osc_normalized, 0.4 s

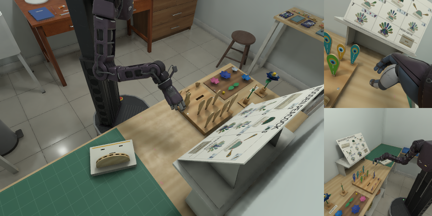R 429 -402 132, 34 5 -94, 58 -80 16, 24, tips 13 20 104, 20 57 106, 5 58 105, -9 34 56, -18 33 50. Base. Camera 370 -958 791, -2 63 -78, 99 13 8

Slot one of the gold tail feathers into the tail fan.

[0.447, 0.376, 0.046, -0.105, 0.065, 0.032, 0.40, 0.000, 0.000, 0.000, 0.000, 0.000, 0.000, 0.000, 0.000, 0.000, 0.000, 0.000, 0.000, 0.000, 0.000, 0.000, 0.000, 0.000, 0.000]
